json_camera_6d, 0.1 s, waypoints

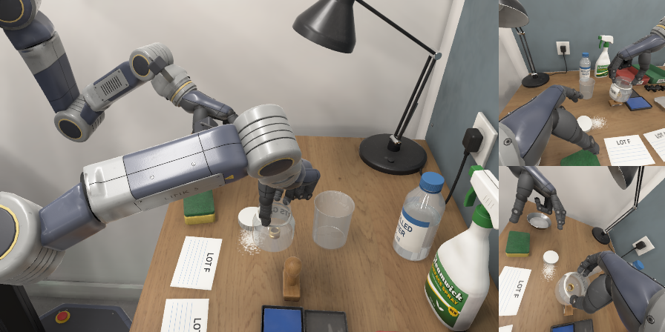R 43 68 717, -9 77 63, 48 -52 71, 47, tips 15 15 124, 24 77 126, 7 77 125, -10 43 56, -22 42 51. L -57 -23 856, 14 99 -3, -99 14 -1, 96, tips 15 9 124, 24 -102 126, 6 -102 125, -10 -40 66, -21 -39 59. Camera 654, 0 -80 -60
{"right": {"position": [0.043, 0.068, 0.717], "rotation": [-0.873, -0.363, 0.325, 0.479, -0.520, 0.707], "gripper": 0.047, "thumb": [0.015, 0.015, 0.124], "index": [0.024, 0.077, 0.126], "middle": [0.007, 0.077, 0.125], "ring": [-0.010, 0.043, 0.056], "little": [-0.022, 0.042, 0.051]}, "left": {"position": [-0.057, -0.023, 0.856], "rotation": [0.002, -0.030, -1.000, -0.990, 0.138, -0.006], "gripper": 0.096, "thumb": [0.015, 0.009, 0.124], "index": [0.024, -0.102, 0.126], "middle": [0.006, -0.102, 0.125], "ring": [-0.010, -0.040, 0.066], "little": [-0.021, -0.039, 0.059]}}

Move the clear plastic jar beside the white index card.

{"right": {"position": [0.015, 0.086, 0.724], "rotation": [-0.971, -0.208, 0.117, 0.219, -0.579, 0.786], "gripper": 0.032, "thumb": [0.018, 0.051, 0.114], "index": [0.022, 0.059, 0.121], "middle": [0.006, 0.060, 0.120], "ring": [-0.010, 0.043, 0.055], "little": [-0.021, 0.041, 0.051]}, "left": {"position": [-0.065, 0.017, 0.846], "rotation": [0.080, -0.171, -0.982, -0.975, 0.190, -0.112], "gripper": 0.096, "thumb": [0.015, 0.009, 0.124], "index": [0.024, -0.102, 0.125], "middle": [0.006, -0.102, 0.125], "ring": [-0.010, -0.040, 0.066], "little": [-0.021, -0.039, 0.059]}}
